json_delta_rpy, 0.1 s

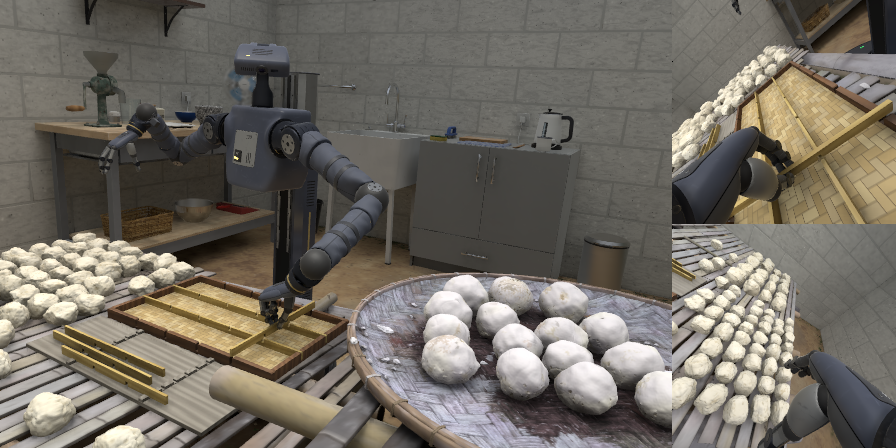R 382 -364 321, 0 0 -100, 100 0 0, 96, tips 15 -12 123, 21 106 124, 4 106 125, -13 107 122, -28 104 102. L 363 493 48, 1 -6 -100, -24 97 -6, 1, tips 14 -39 124, 24 -55 125, 7 -55 125, -10 -43 57, -21 -40 54. Base. Camera 1132 1427 623, -70 -67 -25, -71 71 6

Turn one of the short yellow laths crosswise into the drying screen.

{"left": {"position": {"x": 0.3, "y": -0.9, "z": -1.8}, "grip": 0.00}}
